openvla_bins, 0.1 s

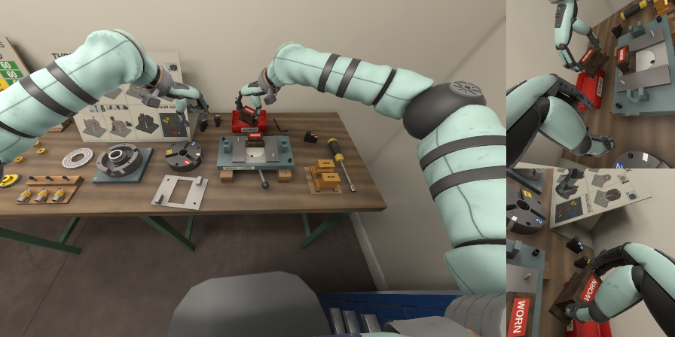R -15 -183 549, -7 54 84, -83 -49 25, 44, tips 14 11 104, 20 68 105, 6 68 105. L -161 -141 480, -1 59 80, -75 53 -40, 29, tips 12 -10 104, 12 -68 106, 5 -36 62. Base. Camera 489, 2 -59 -81

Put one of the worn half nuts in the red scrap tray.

125 121 134 127 134 139 94 128 128 128 128 128 128 128 128 128 128 128 128 128 128 128 92 128 128 128 128 128 128 128 128 128 128 128 128
